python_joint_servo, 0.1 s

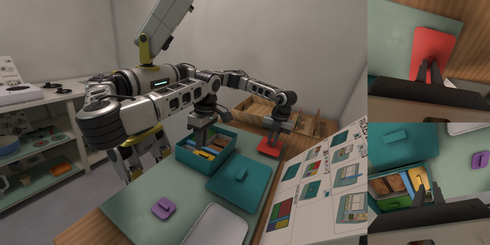R joints 92 34 -80 112 -85 100 -101, 385 -101 132, 0 0 -100, -2 -100 0, 20. L joints 88 32 -90 64 -92 88 -59, 566 230 46, 0 1 -100, 100 -2 0, 11. Torso joints 384. Base. Camera 607 -533 449, -51 74 -44, 81 58 4
right.servo_j([1.600, 0.602, -1.390, 1.952, -1.476, 1.744, -1.759])
right.gripper.move(0.020)
left.servo_j([1.528, 0.561, -1.572, 1.120, -1.599, 1.541, -1.028])
left.gripper.move(0.011)
torso.move(0.384)
base.move(0.000, 0.000, 0.000)

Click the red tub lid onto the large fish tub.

right.servo_j([1.587, 0.787, -1.364, 2.017, -1.467, 1.762, -1.878])
right.gripper.move(0.026)
left.servo_j([1.582, 0.582, -1.553, 1.210, -1.575, 1.605, -0.960])
left.gripper.move(0.000)
